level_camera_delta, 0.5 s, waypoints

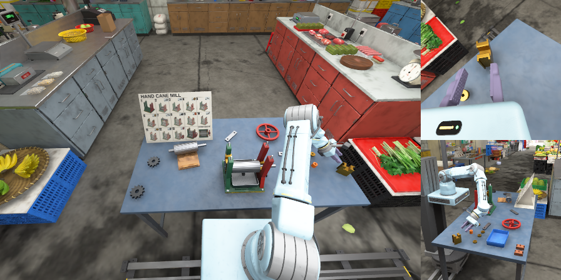R 661 688 454, 72 50 -48, -55 -1 -83, 44. Base. Head 0 49. Camera 779, 0 76 65, 100 0 0

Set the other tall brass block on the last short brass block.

R532541479501501500500 B500500500
